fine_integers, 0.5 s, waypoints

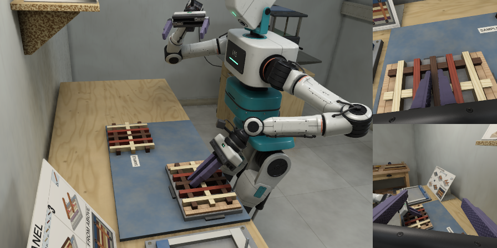R 395 86 435, 38 89 -23, 90 -42 -12, 128. L 422 450 50, 69 2 -72, 3 -100 0, 15. Base. Camera 686 1284 706, -23 -86 -46, -97 23 6
39481,8629,43481,-17452,-9985,-12640,12800,42185,44984,4998,-29024,-520,-11729,1513,0,0,0

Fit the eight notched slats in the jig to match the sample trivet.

39496,8616,43509,-17453,-9985,-12639,12800,42192,44979,4993,-29032,-642,-11678,2813,44,5,-7
